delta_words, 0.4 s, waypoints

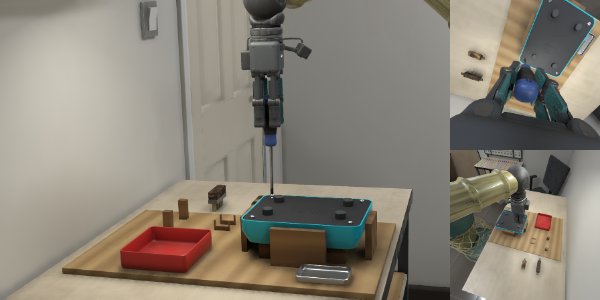R 77 233 1426, 0 100 -1, -21 -1 -98, 31. Base. Camera 1339, -1 20 98, 100 4 0

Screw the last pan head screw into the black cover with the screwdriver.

R left 2 down 1 away 1 cw 52 close 31 B501500500
